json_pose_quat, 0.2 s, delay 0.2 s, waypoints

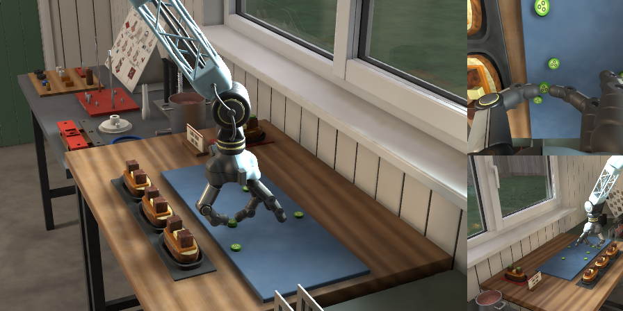R 755 -159 50, 2 0 -100, 99 -11 2, 15, tips 0 -22 158, 30 107 170, 0 16 160, -30 107 170. Base. Camera 126 -1288 800, 44 79 -42, 87 -49 0
{"arm": {"position": [0.755, -0.159, 0.050], "rotation": [0.008, 0.744, 0.668, 0.008], "gripper": 0.015, "thumb": [0.000, -0.022, 0.158], "index": [0.030, 0.107, 0.170], "middle": [0.000, 0.016, 0.160], "ring": [-0.030, 0.107, 0.170]}, "base": [0.000, 0.000, 0.000]}

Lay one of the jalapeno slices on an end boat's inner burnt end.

{"arm": {"position": [0.676, -0.138, 0.090], "rotation": [0.006, 0.740, 0.672, 0.007], "gripper": 0.001, "thumb": [0.000, -0.018, 0.157], "index": [0.030, 0.100, 0.173], "middle": [0.000, 0.012, 0.158], "ring": [-0.030, 0.100, 0.173]}}
